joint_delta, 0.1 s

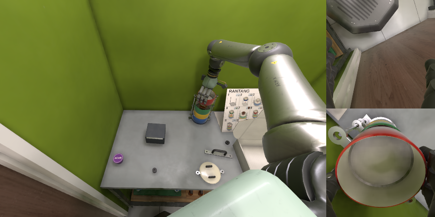R joints 101 45 -131 47 -70 28 -23, 607 -552 1049, 0 1 -100, -46 89 0, 107, tips 0 -62 146, 23 58 147, 0 62 146, -23 58 147. L joints -42 4 -8 126 0 -97 -45, 163 196 815, -22 0 -98, -56 82 12, 126, tips 0 76 145, 23 -74 147, 0 -74 147, -23 -74 147. Torso joints 874. Base. Head -24 46. Camera 127 -35 1602, 63 -28 -72, -41 -91 0

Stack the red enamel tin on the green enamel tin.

R491499503498507498502485t500513502i500492501m500487502r500492501 B500500500 E500500
